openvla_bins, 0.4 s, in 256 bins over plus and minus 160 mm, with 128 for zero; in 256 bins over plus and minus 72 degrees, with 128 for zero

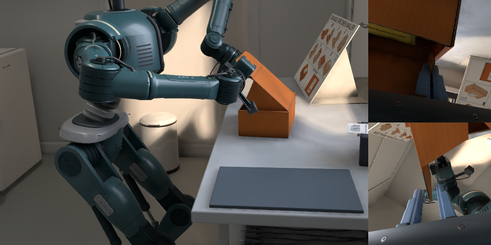R 158 -145 1335, 28 -31 91, -60 68 42, 24. L 254 -124 1529, 80 60 -5, 26 -27 93, 2. Base. Camera 1296, -5 -95 -30

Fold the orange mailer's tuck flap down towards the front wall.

130 125 136 128 128 128 28 128 128 128 128 128 128 1 128 128 128
